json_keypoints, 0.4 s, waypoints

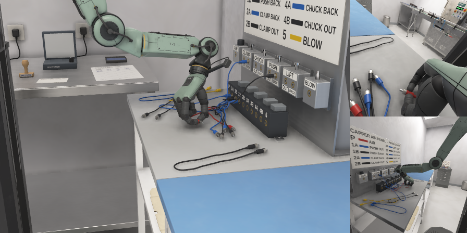R 522 -52 12, 18 -20 -96, -86 -51 -5, 0, tips 22 42 127, 25 66 130, 8 53 78, -13 50 70. Base. Camera 219 -1326 477, 17 93 -32, 98 -18 -1
{"arm": {"points": [500.6, -27.6, 127.9, 530.3, -47.0, 12.8, 513.1, -57.2, 11.8], "thumb": [21.8, 42.2, 127.4], "index": [24.8, 66.2, 130.0], "middle": [8.1, 53.0, 78.2], "ring": [-13.4, 49.6, 70.1]}, "base": [0.0, 0.0, 0.000]}

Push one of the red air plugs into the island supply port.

{"arm": {"points": [476.7, 12.1, 178.9, 525.0, 0.6, 69.3, 510.7, -13.0, 66.2], "thumb": [25.6, 62.6, 117.1], "index": [29.2, 47.2, 117.8], "middle": [8.1, 53.9, 76.2], "ring": [-13.5, 51.5, 67.3]}}
